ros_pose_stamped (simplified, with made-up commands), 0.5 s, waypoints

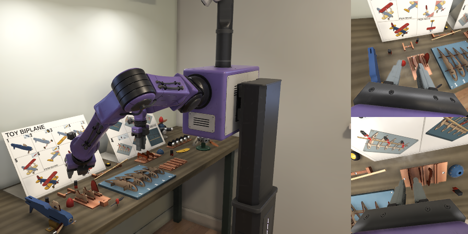R 584 -131 75, 0 0 -100, 1 -100 0, 23. L 430 418 157, 64 -30 -71, -43 -91 0, 40. Base. Camera -497 1136 628, 55 -81 -22, -83 -56 1
right_pose: {position: {x: 0.5842, y: -0.1312, z: 0.0755}, orientation: {x: 1.000, y: 0.005, z: 0.001, w: 0.000}}
right_gripper: {position: 0.0230}
left_pose: {position: {x: 0.4302, y: 0.4179, z: 0.1569}, orientation: {x: 0.902, y: -0.201, z: 0.372, w: 0.083}}
left_gripper: {position: 0.0404}
base: {forward: 0.0000, left: 0.0000, turn_left: 0.000}

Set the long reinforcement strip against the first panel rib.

right_pose: {position: {x: 0.5838, y: -0.1318, z: 0.0510}, orientation: {x: 1.000, y: 0.000, z: 0.001, w: 0.000}}
right_gripper: {position: 0.0000}
left_pose: {position: {x: 0.4303, y: 0.4177, z: 0.1571}, orientation: {x: 0.902, y: -0.201, z: 0.372, w: 0.083}}
